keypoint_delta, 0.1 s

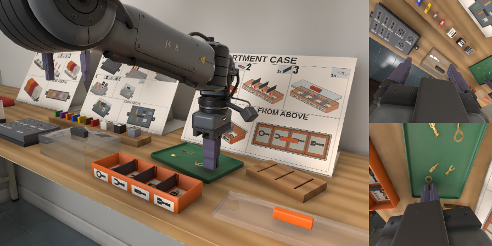R 67 256 580, 0 100 0, 53 0 85, 4. L -324 88 768, 0 100 0, 100 0 -9, 94. Base. Camera 281, 1 27 96, 100 -2 0

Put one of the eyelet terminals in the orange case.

R493475500501499505500499495 L500500500499500500499500500
